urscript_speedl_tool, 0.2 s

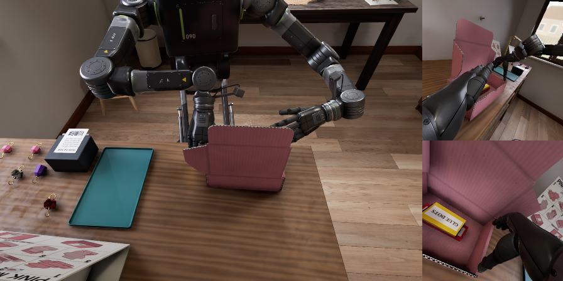R -31 584 488, 1 100 -1, -13 -1 -99, 92, tips 14 -8 124, 20 101 126, 4 99 126, -12 102 122, -28 99 105. L 202 547 583, -76 51 40, 57 25 78, 30, tips 56 -104 75, 27 -143 97, 4 -154 101, -18 -145 97, -40 -123 85. Base. Camera 1454, -3 74 67, 100 4 0

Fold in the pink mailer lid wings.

speedl(in_tool([0.001, -0.001, 0.000, 0.00, 0.00, 0.00]), a=5) # right
rq_move(49) # right
set_thumb([0.000, 0.000, 0.000]) # right
set_index([0.000, 0.000, 0.000]) # right
set_middle([0.000, 0.000, 0.000]) # right
set_ring([0.000, 0.000, 0.000]) # right
set_little([0.000, 0.000, 0.000]) # right
speedl(in_tool([-0.126, 0.074, -0.012, -0.49, -1.08, 0.82]), a=5) # left
rq_move(176) # left
set_thumb([0.000, 0.000, 0.000]) # left
set_index([0.000, 0.000, 0.000]) # left
set_middle([0.000, 0.000, 0.000]) # left
set_ring([0.000, 0.000, 0.000]) # left
set_little([0.000, 0.000, 0.000]) # left
set_base([0.000, 0.000, 0.00])
